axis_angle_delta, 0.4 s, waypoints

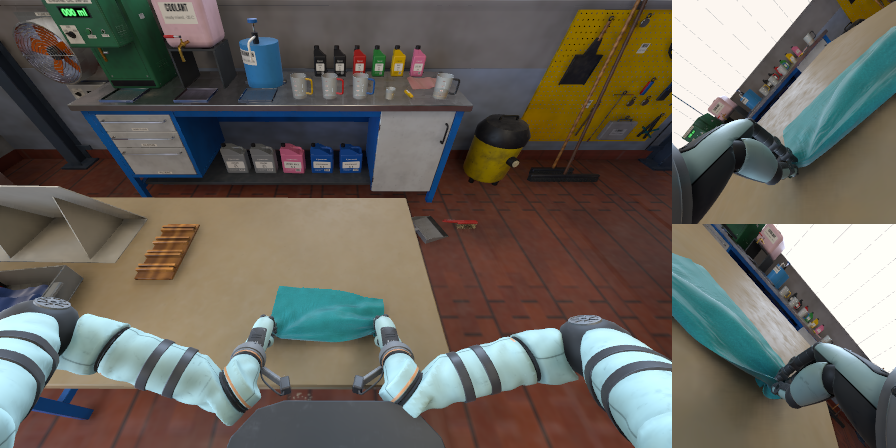R 323 -103 873, 30 0 -95, 95 0 30, 0, tips 14 38 102, 18 47 105, 3 41 102. L 322 156 872, 31 0 -95, -95 0 -31, 0, tips 12 -33 105, 18 -42 105, 4 -41 105. Base. Head 0 45. Camera 85 0 1503, 69 0 -72, 0 -100 0

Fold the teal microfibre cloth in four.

right position: 2.5 -0.1 3.6; rotation: -0.12 0.99 0.00 3.9; thumb: 0.4 2.9 -1.9; index: -0.1 -2.4 -1.3; middle: 0.1 -0.6 -0.3
left position: 2.6 0.0 3.6; rotation: 0.08 1.00 0.00 4.8; thumb: 0.6 -3.8 -2.3; index: -0.3 2.5 -1.6; middle: 0.0 1.3 -0.8
base: 0.0 0.0 0.0
